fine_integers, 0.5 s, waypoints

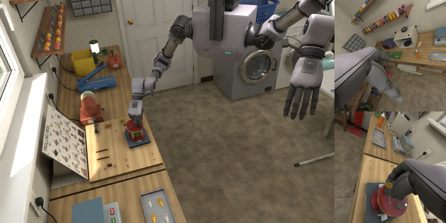R 376 -347 154, 0 0 -100, 96 29 0, 13, tips 14 32 124, 22 61 125, 5 60 125, -12 42 57, -27 39 52. L 592 425 635, 0 0 -100, -100 0 0, 96, tips 15 12 123, 26 -105 124, 5 -106 125, -16 -106 122, -40 -102 103. Base. Camera 1357 447 1127, -69 -42 -59, -48 88 -7
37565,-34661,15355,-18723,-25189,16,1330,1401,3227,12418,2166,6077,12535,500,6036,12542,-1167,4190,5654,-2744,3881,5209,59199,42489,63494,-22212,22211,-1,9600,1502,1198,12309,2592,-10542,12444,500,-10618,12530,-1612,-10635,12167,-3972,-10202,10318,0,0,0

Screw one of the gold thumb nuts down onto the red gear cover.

37513,-34695,15346,-23896,-20363,107,0,1958,5358,11666,2074,5103,12175,500,4969,12062,-1166,4285,5562,-2719,3882,5209,59203,42491,63503,-22212,22212,-2,9600,1500,1194,12310,2592,-10540,12445,500,-10616,12531,-1612,-10635,12167,-3972,-10201,10319,28,30,-3
